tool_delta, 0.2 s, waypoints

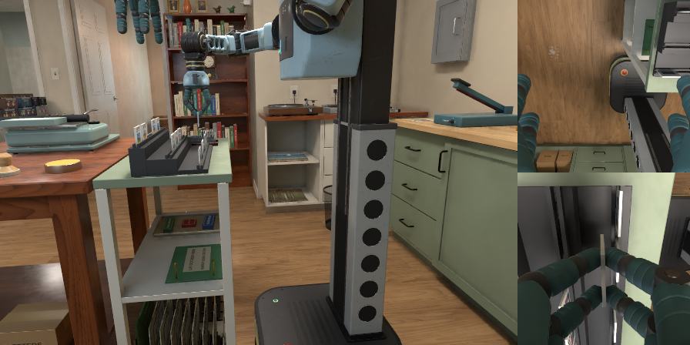R -204 72 1149, 0 100 -1, 99 0 11, 0, tips 19 -7 129, 19 6 130, -19 6 130, -19 -6 130. L -215 -109 676, 0 100 0, -10 0 99, 112, tips 19 66 131, 19 -66 131, -19 -66 131, -19 66 131. Base. Camera 1005, -1 24 97, 100 2 0

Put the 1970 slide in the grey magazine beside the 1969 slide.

R566496507499501500500t500520488i500468476m500468476r500532476 L500500500500500500500 B500500500
